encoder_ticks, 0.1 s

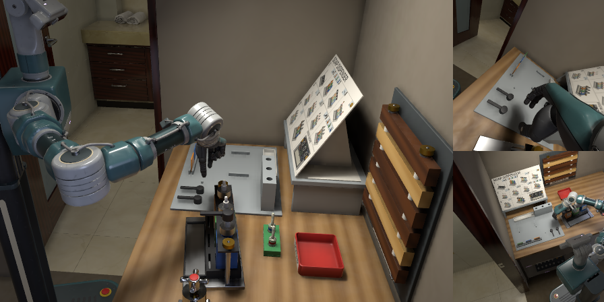R joints 96 66 -91 102 116 -65 -40, 507 -197 149, 0 0 -100, 31 95 0, 38, tips 14 21 124, 24 73 125, 6 74 125, -10 40 66, -22 39 60. Torso joints 653. Base. Camera 357 -1204 750, 18 86 -47, 98 -19 2
3145,2798,1014,3204,3372,1309,1588,38,14,21,124,24,73,125,6,74,125,-10,40,66,-22,39,60,653,0,0,2048

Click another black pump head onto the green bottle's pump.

3116,2752,967,3236,3332,1397,1619,38,15,21,124,24,73,125,6,74,125,-10,40,66,-21,39,60,654,0,0,2048
